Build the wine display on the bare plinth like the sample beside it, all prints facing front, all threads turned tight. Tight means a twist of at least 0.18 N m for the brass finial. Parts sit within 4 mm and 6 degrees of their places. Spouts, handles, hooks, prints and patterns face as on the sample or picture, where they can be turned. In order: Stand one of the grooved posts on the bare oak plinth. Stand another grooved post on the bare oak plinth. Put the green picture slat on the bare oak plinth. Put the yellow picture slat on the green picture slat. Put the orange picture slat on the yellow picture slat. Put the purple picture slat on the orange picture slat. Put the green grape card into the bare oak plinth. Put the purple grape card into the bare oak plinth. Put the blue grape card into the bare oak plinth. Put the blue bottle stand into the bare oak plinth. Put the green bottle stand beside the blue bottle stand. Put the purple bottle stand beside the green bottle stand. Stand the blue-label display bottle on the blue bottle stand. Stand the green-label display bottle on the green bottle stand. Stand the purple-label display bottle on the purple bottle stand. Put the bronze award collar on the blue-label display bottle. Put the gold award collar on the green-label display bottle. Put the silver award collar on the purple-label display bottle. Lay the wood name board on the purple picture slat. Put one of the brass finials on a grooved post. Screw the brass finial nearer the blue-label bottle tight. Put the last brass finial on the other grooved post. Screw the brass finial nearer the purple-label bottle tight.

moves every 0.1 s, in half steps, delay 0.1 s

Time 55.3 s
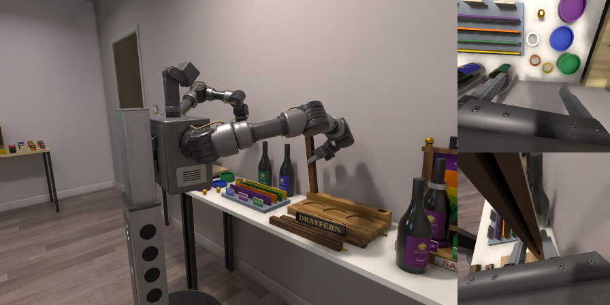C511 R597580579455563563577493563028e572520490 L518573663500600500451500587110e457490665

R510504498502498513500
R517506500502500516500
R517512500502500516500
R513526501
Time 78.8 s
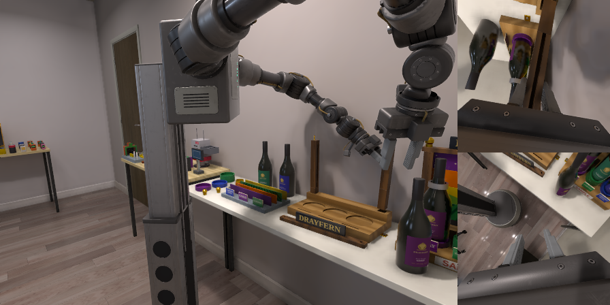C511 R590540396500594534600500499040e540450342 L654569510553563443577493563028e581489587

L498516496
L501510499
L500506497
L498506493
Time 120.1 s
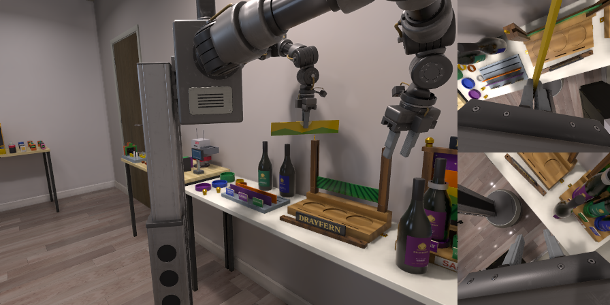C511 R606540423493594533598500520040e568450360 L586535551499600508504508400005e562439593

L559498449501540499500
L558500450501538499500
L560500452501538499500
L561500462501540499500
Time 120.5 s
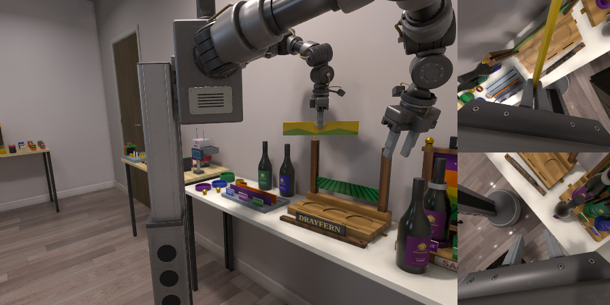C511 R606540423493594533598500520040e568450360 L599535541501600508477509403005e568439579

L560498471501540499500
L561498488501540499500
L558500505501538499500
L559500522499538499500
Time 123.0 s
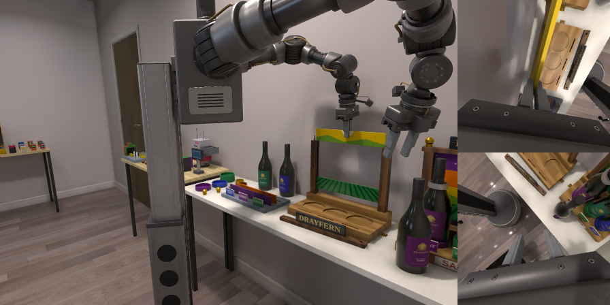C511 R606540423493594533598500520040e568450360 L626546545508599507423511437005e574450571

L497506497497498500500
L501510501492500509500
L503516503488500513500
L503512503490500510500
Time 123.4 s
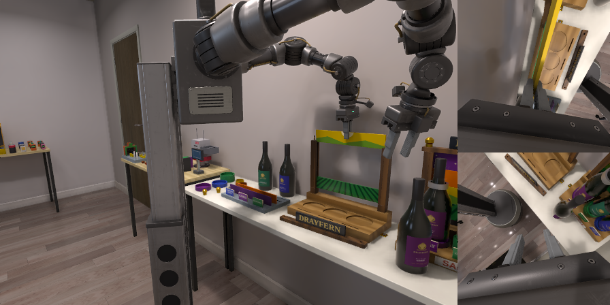C511 R606540423493594533598500520040e568450360 L627548546503600502423504436005e575453571

hold
hold
hold
hold
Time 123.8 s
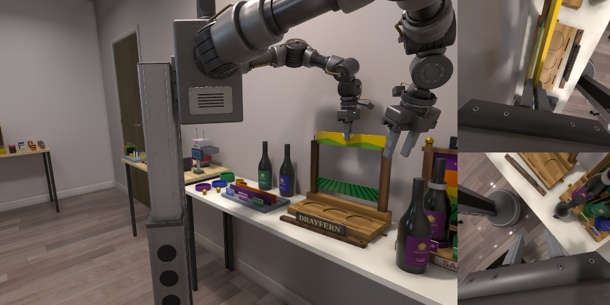C511 R606540423493594533598500520040e568450360 L627549546501600501423502436005e575454571

L499518501
L500540503
L501566501499500501500e508556497
L501580501e508570497
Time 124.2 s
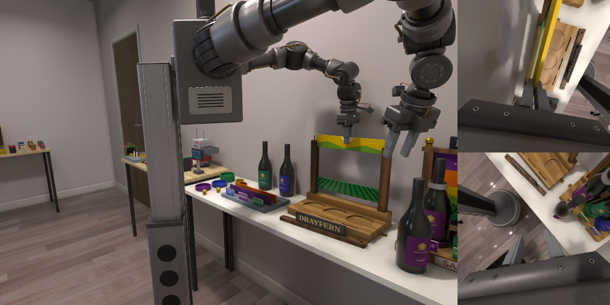C511 R606540423493594533598500520040e568450360 L627556546501600501423501436005e576460570

L499590501
L500592500500500500500
L499592501
L500586500e502576480
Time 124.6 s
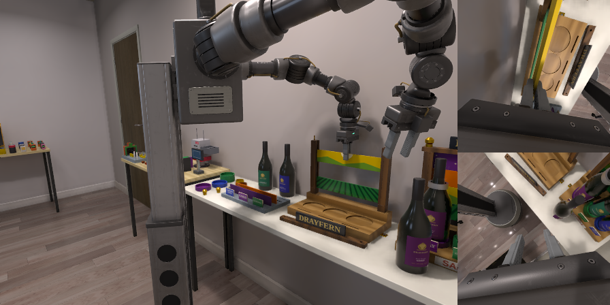C511 R606540423493594533598500520040e568450360 L627576546500600500423500436005e577475567

L500576500e497570483
L500560500
L501538501
L499520501500500500500
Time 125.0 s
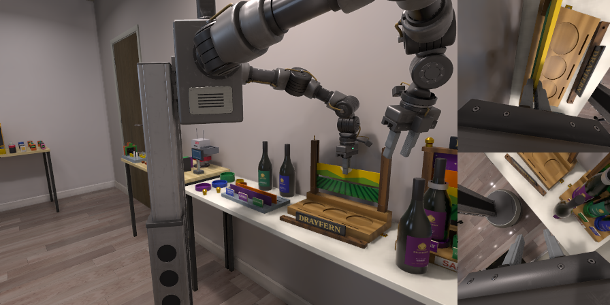C511 R606540423493594533598500520040e568450360 L627589546500600500423500436005e576486563

hold
L500502500
L500502500
hold
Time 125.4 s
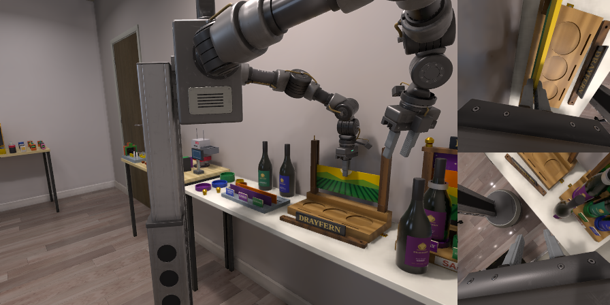C511 R605540423493594533598500520040e568450360 L627589546500600500423500436005e576487563

L500502500499500501526
hold
hold
hold
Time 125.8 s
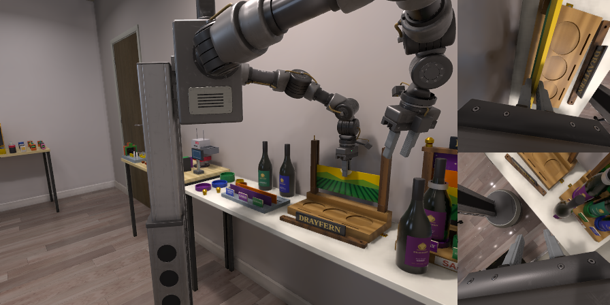C511 R606540423493594533598500520040e568450360 L627590546499600500423499436025e576488563

hold
hold
hold
hold
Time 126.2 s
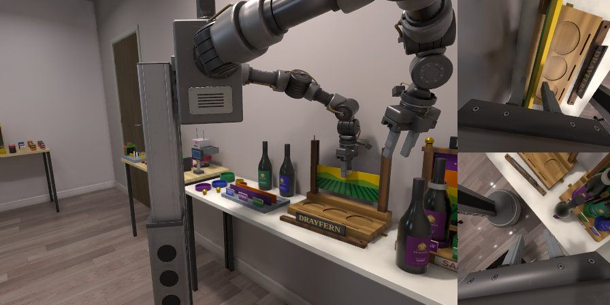C511 R606540423493594533598500520040e568450360 L627590546499600500423499436031e576488563

L500496500
L500482500
L499466501
L492448500
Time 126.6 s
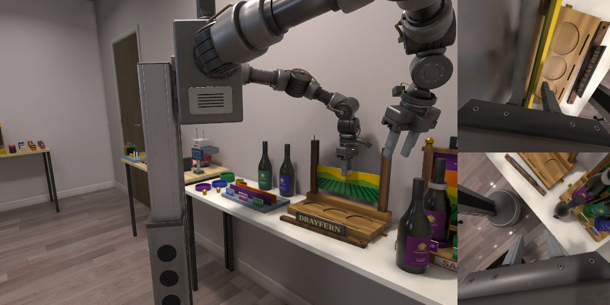C511 R606540423493594533598500520040e568450360 L627585546500600500423499436031e577485564

L479440502
L449462504497500497500
L418492505496500496500
L400514507493500496500
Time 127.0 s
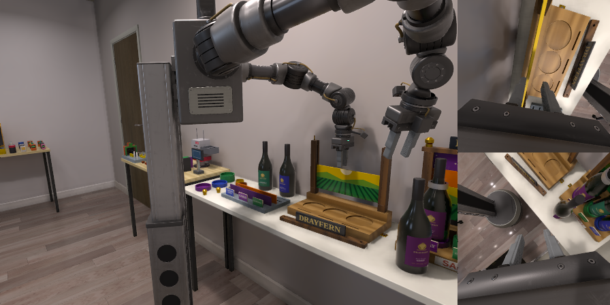C511 R606540423493594534598500520040e568450360 L618579547502600498423500436031e574477579

L395520506493500496500
L391522504493500496500
L393520503493500496500
L391520504493500496500e459514566
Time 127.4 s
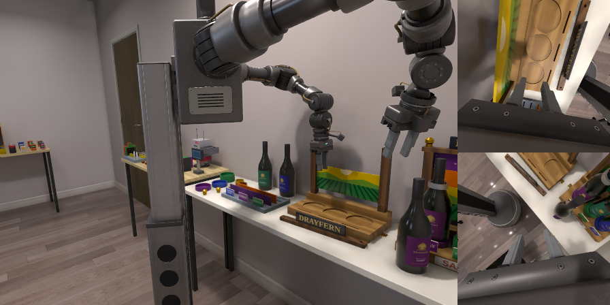C511 R606540423493594533598500520040e568450360 L596583548505600494423500436031e566479596

L393522506493500496500
L391522507496500496500
L394522507496500496500
L396522509493502496500
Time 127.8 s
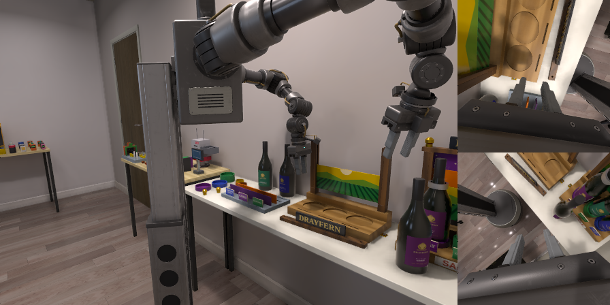C511 R606540423493594533598500520040e568450360 L571588550510599489423500436031e558484607

L398522511493502496500
L409522524493500496500e438528557
L416522536493500496500e424524563
L429524551494500495500e404522572
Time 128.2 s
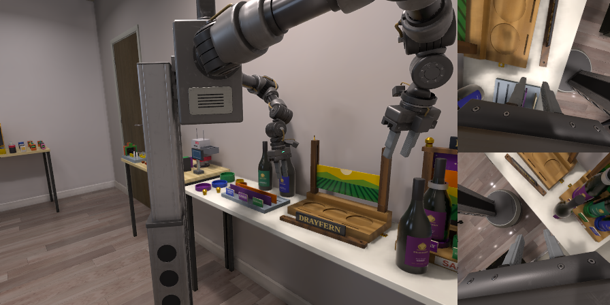C511 R606540423493594533598500520040e568450360 L552592555513598484423500437031e545490619

L437526567494500495500e376524578
L448526581494500495500e361514577
L456526590493500496500e365498565
L460528597494500495500e380482551
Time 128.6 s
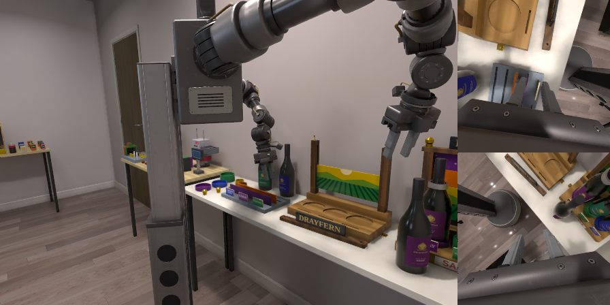C511 R606540423493594533598500520040e568450360 L543597570516597481423500436031e519493634

L465528599494500495500
L466526597494502495500
L463528597494502495500
L466528591494500495500
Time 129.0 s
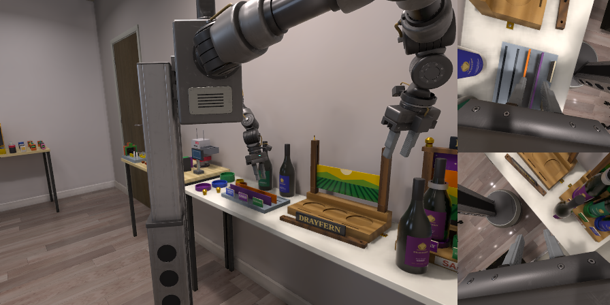C511 R606540423493594533598500520040e568450360 L536603591519595476422500437031e499488641

L468530583494500495500
L479536557496500496500
L489538529
L499526507
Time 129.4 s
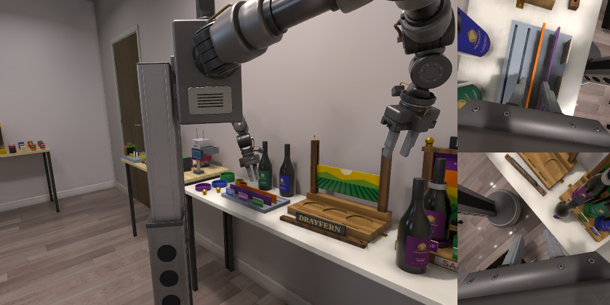C511 R605540423493594533598500520040e568450360 L531610603522594473422500437031e494489641

hold
hold
hold
hold
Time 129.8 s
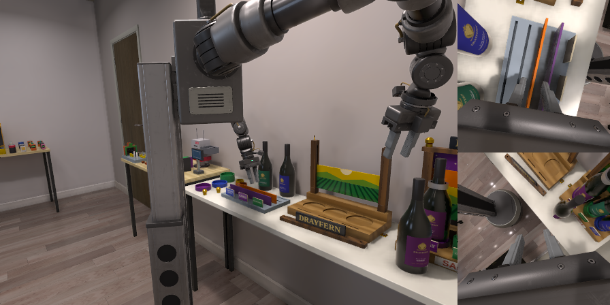C511 R606540423493594533598500520040e568450360 L531611603522594474423500437031e495490641

hold
L501500499
hold
hold
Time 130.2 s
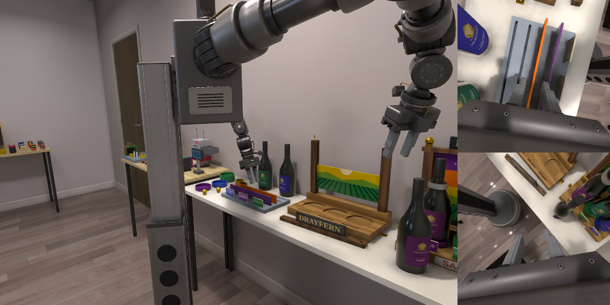C511 R606540423493594533598500520040e568450360 L531611603522594474423500437031e495490641

hold
L499510499
L499522499
L499534499
L499542499
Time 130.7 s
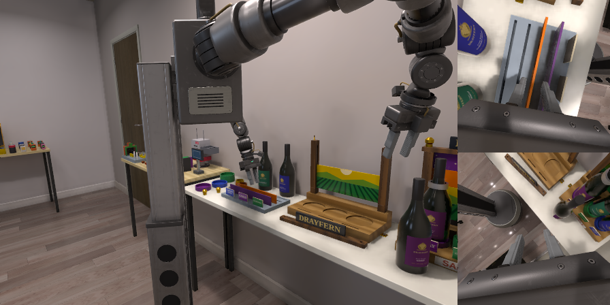C511 R606540423493594533598500520040e568450360 L531615603522594474423500437031e497493640

L499546499
L500544500
L500534500
L500522500
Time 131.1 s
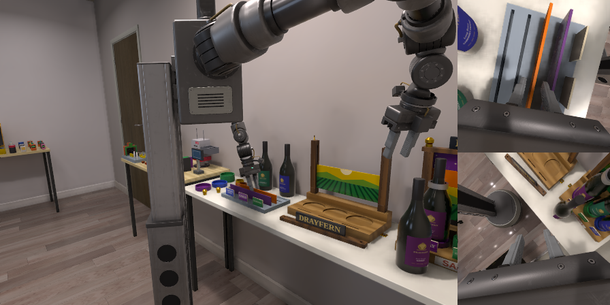C511 R606540423493594533598500520040e568450360 L531624603521594474423500437031e501500638

L500510500
hold
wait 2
L500500500500500500495
hold
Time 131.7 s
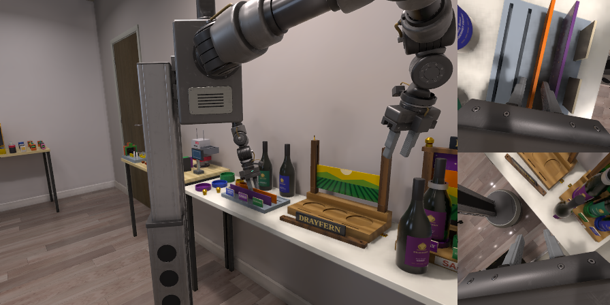C511 R606540423493594533598500520040e568450360 L531626603522594474423500437031e502501637

hold
L497498500500500500495
hold
L500500500500500500495
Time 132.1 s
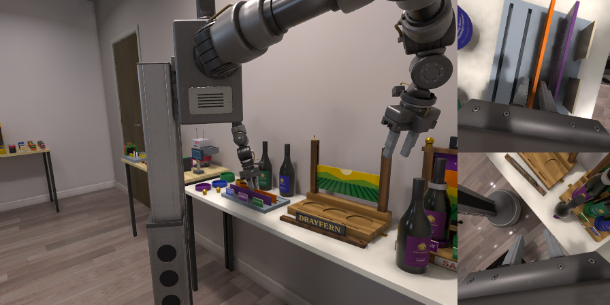C511 R606540423493594533598500520040e568450360 L531625603522594474423500437021e501500637

hold
L500500500500500500495
hold
L500500500500500500497
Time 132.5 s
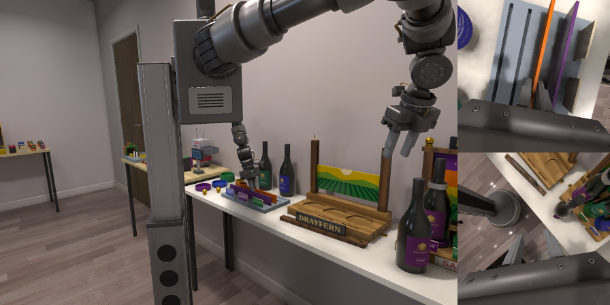C511 R606540423493594533598500520040e568450360 L531626603522594474423500437011e502501637

L500500500
L500500500500500500497
hold
hold
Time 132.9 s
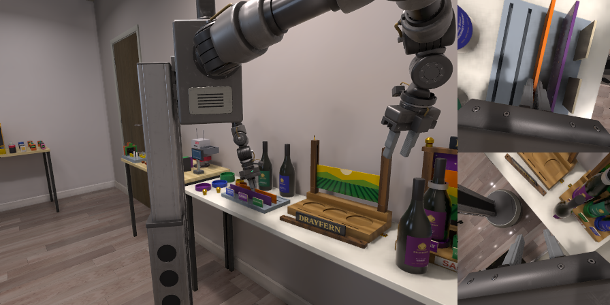C511 R606540423493594533598500520040e568450360 L531626603522594474423500437005e502501637

L500488500
L500468500
L501440499500500500505
L507414496
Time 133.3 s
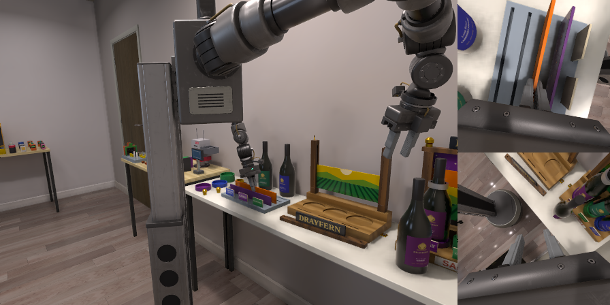C511 R606540423493594533598500520040e568450360 L531617603522594474423500437005e499496639

L519402488
L536410476
L557418466501500499500
L570426458
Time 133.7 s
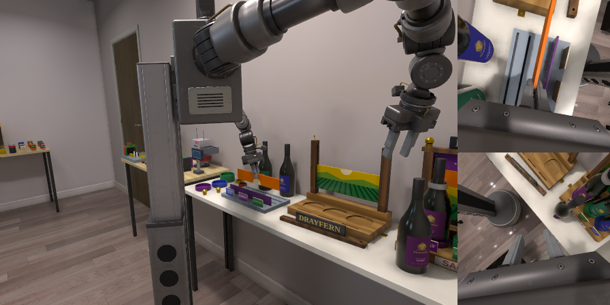C511 R605540423493594533598500520040e568450360 L538600599522594474423501437005e493485642

L574432457501500499500
L575432455
L575432455500500497500
L575432455
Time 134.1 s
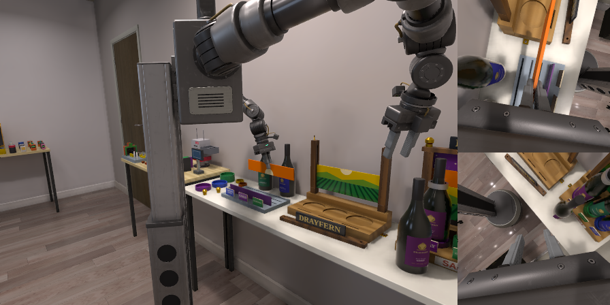C511 R606540423493594533598500520040e568450360 L555584588524594475423503437005e500483641

L574432454501500499500
L577430454501500499500e573478484
L577430454503500497500e577474479
L577430454e577474477
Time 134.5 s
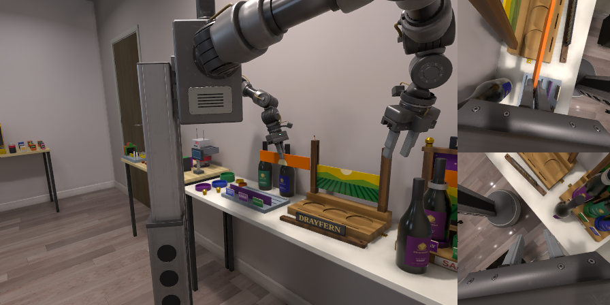C511 R606540423493594533598500520040e568450360 L571570579525594476423505437005e514479638

L575430455501500499500
L575430455501500499500
L575430455503500497500
L574432454
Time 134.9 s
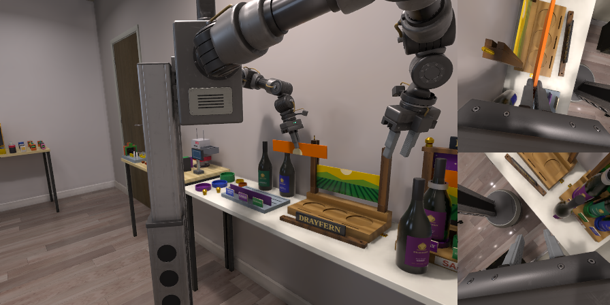C511 R606540423493594533598500520040e568450360 L585557571526594477423506437005e530474632

L575434455501500499500
L577438454501500499500
L578444453503500497500
L584448450
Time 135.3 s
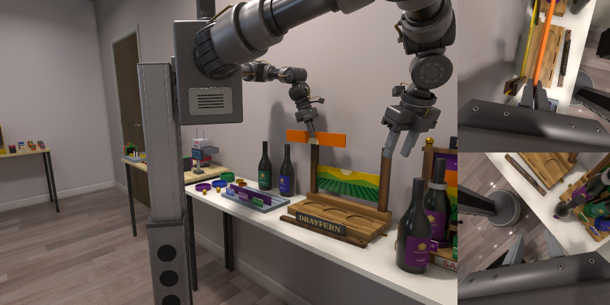C511 R606540423493594533598500520040e568450360 L603543560527594479423508437005e544467622

L586456450
L588464448503500497500e566472430
L588472448e560478430
L581484453501500496500e553486432
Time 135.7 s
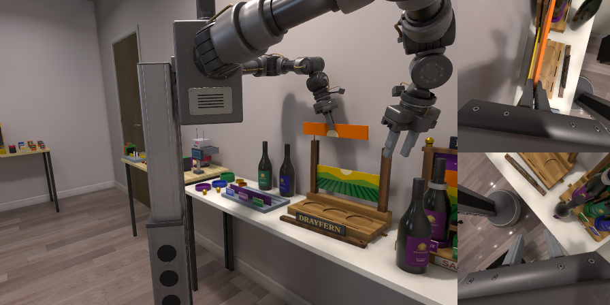C511 R606540423493594533598500520040e568450360 L621536549528594480423510437005e558461608

L563504463
L538524478
L514534494
L503532500
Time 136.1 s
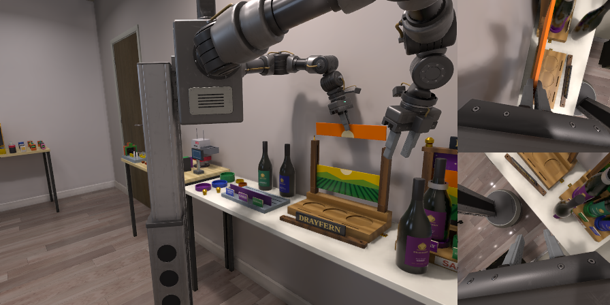C511 R606540423493594533598500520040e568450360 L628541544529593480423510437005e564463600

L499520501
L497510500
hold
hold
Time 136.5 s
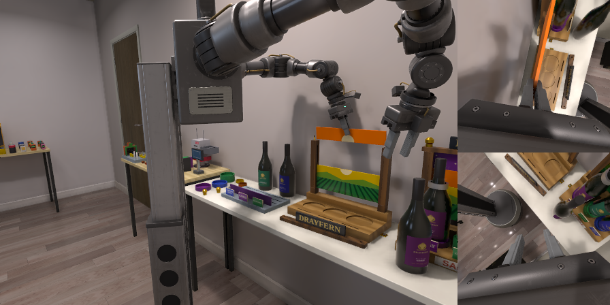C511 R606540423493594533598500520040e568450360 L628543545529593480423511437005e564465600

hold
hold
hold
hold
hold
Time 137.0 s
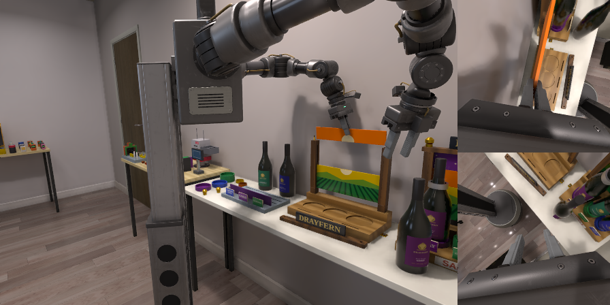C511 R606540423493594533598500520040e568450360 L628543545529593480423510437005e564465600

L500506500
L500512500
L499514499501498501500
L499508499
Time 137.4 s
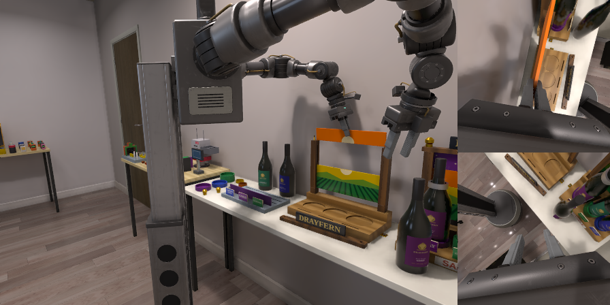C511 R606540423493594533598500520040e568450360 L628545544529594480424511436005e564466599

L499506499
L496506499
L496506499
L496508499500502503500
